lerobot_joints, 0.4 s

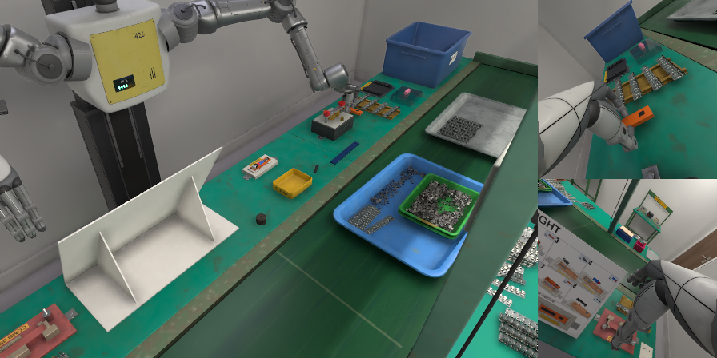R joints 9 134 -28 129 90 -20 43, 493 -500 1050, 0 0 -100, 100 0 0, 104, tips 9 -10 133, 25 112 135, 7 113 135, -11 113 131. L joints 58 86 -100 92 52 -67 140, 515 731 780, 6 8 -99, 14 -99 -8, 8, tips 17 -34 122, 18 -68 124, 7 -47 75, -11 -45 66. Torso joints 666. Base. Camera 1193 -588 1552, -51 59 -62, 76 65 0
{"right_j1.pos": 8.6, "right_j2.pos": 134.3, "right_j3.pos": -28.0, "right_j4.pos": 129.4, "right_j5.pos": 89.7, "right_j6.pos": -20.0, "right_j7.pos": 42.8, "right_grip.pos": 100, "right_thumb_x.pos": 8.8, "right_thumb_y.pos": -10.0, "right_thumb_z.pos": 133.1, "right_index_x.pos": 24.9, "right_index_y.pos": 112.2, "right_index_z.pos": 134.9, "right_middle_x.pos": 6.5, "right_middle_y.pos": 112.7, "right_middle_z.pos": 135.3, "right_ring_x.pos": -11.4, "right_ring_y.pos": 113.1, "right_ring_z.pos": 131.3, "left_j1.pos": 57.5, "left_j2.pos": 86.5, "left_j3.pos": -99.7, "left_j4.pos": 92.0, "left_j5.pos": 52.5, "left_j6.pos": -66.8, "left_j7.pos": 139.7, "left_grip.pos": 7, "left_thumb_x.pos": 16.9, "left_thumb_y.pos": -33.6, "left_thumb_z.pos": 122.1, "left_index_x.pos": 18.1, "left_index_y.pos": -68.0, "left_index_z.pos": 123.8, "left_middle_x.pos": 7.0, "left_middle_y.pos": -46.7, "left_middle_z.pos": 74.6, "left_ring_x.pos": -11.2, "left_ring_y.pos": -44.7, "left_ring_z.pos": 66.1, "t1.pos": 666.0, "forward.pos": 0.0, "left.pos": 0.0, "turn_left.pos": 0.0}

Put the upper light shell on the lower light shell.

{"right_j1.pos": 8.7, "right_j2.pos": 134.3, "right_j3.pos": -27.9, "right_j4.pos": 129.4, "right_j5.pos": 90.0, "right_j6.pos": -20.1, "right_j7.pos": 42.6, "right_grip.pos": 100, "right_thumb_x.pos": 8.8, "right_thumb_y.pos": -9.9, "right_thumb_z.pos": 133.1, "right_index_x.pos": 24.9, "right_index_y.pos": 112.2, "right_index_z.pos": 134.9, "right_middle_x.pos": 6.5, "right_middle_y.pos": 112.7, "right_middle_z.pos": 135.4, "right_ring_x.pos": -11.4, "right_ring_y.pos": 113.1, "right_ring_z.pos": 131.4, "left_j1.pos": 58.3, "left_j2.pos": 86.8, "left_j3.pos": -100.2, "left_j4.pos": 92.3, "left_j5.pos": 52.8, "left_j6.pos": -67.0, "left_j7.pos": 139.4, "left_grip.pos": 0, "left_thumb_x.pos": 16.8, "left_thumb_y.pos": -37.3, "left_thumb_z.pos": 121.2, "left_index_x.pos": 18.2, "left_index_y.pos": -64.5, "left_index_z.pos": 122.7, "left_middle_x.pos": 7.0, "left_middle_y.pos": -46.7, "left_middle_z.pos": 74.5, "left_ring_x.pos": -11.2, "left_ring_y.pos": -44.7, "left_ring_z.pos": 66.0, "t1.pos": 665.4, "forward.pos": 0.0, "left.pos": 0.0, "turn_left.pos": 0.0}
